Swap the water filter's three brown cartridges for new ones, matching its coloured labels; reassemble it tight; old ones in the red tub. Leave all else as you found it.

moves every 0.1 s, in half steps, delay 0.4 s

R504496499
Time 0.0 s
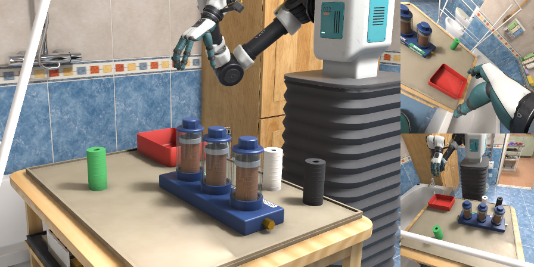C515 R500542610500600499419500442096t515488623i521606624m504606625r487607622l472604602e528553675

hold
Ri501500500r500489501l500498501
Ri502500500m501500500r500458494l502476507
Rm502500500r502436467l506446496
Rm502500500r503448447l507439468
Ri501500500r502476456l504462454
Rl502488463
Rl500500483
Rr500501495l501500494
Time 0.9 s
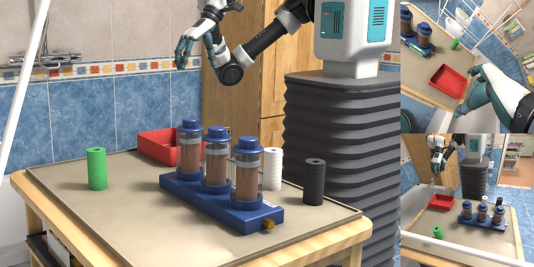C515 R500542610500600499419500442096t515488623i523605624m505606625r488551604l476564606e528553675

R502492500r500501496l500500498
R502478500e501480506
R504460499e503462505
R503444497e503448503
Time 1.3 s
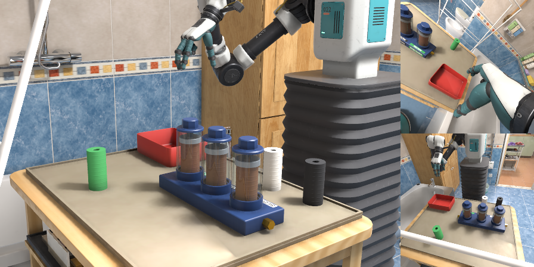C515 R500542610500600499419500442096t515488623i524605624m506606625r490540570l478539562e528553675

R504440499e500446502
R504446499e501450504
R504454499e504454507
R501458498e506458507
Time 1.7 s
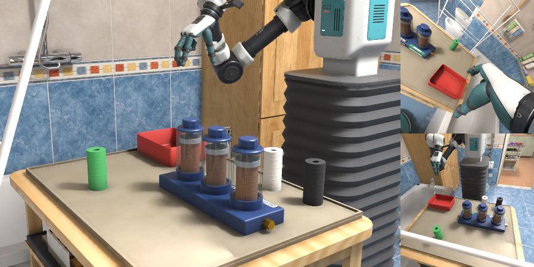C515 R500538610500600499419500442096t515488623i524605624m506606625r490540567l478539560e527550675

R501462498e506458509
R503472497e510468514
R504490499
hold
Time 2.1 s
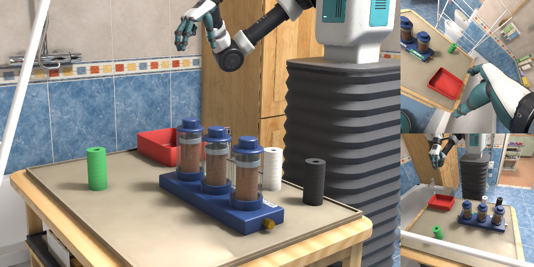C515 R500528610500600499419500442096t515488623i524605624m506606625r490540567l478539560e528540674

hold
hold
hold
hold
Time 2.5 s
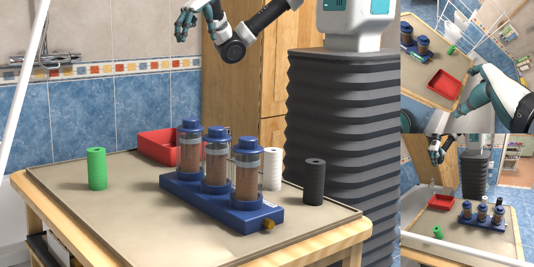C515 R500523610500600499419500441096t515488623i524605624m506606625r490540567l478539560e530533676

B501502506
B504505519
B507509534
B510512546
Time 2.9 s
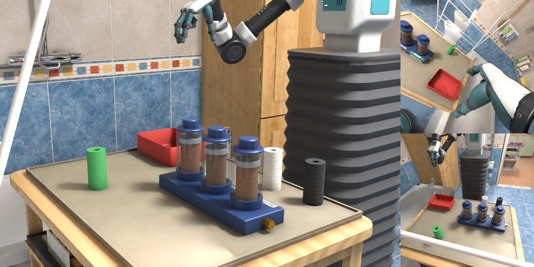C515 R500523610500600499419500442096t515488623i524605624m506606625r490540567l478539560e529534675

B513515556
B514518565
B515520572
B515520573
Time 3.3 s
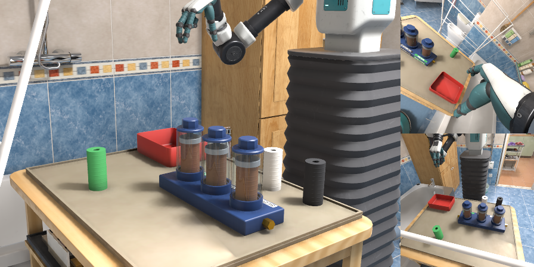C515 R502523599500600499423500436096t515488623i524605624m506606625r490540567l478539560e526534662

B515520572
B514519569
B513517564
B511514553
